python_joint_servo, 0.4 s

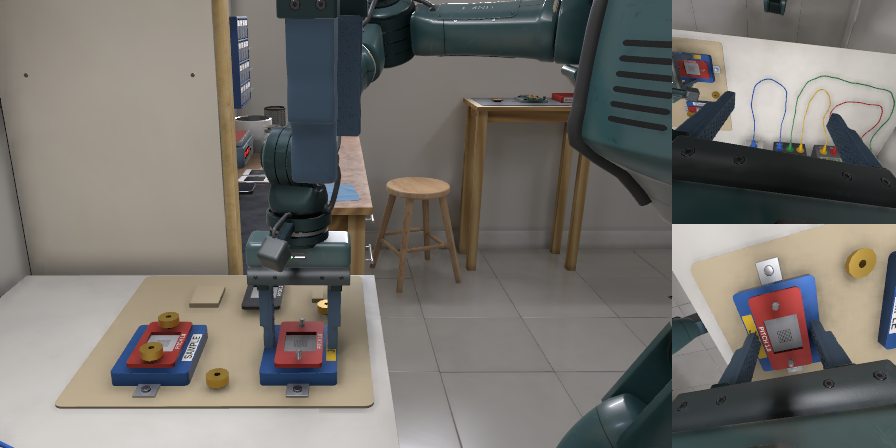R joints 91 19 -114 97 -92 66 -18, 423 -45 29, 0 1 -100, 99 13 0, 61. L joints -21 134 40 120 131 -79 49, 349 227 314, 0 0 -100, 0 100 0, 110. Torso joints 387. Base. Camera 302 564 376, 12 -94 -32, -99 -13 0
right.servo_j([1.593, 0.330, -1.989, 1.701, -1.606, 1.150, -0.323])
right.gripper.move(0.061)
left.servo_j([-0.359, 2.340, 0.696, 2.092, 2.287, -1.386, 0.860])
left.gripper.move(0.110)
torso.move(0.387)
base.move(0.000, 0.000, 0.000)

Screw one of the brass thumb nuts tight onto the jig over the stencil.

right.servo_j([1.621, 0.350, -1.973, 1.726, -1.584, 1.172, -0.357])
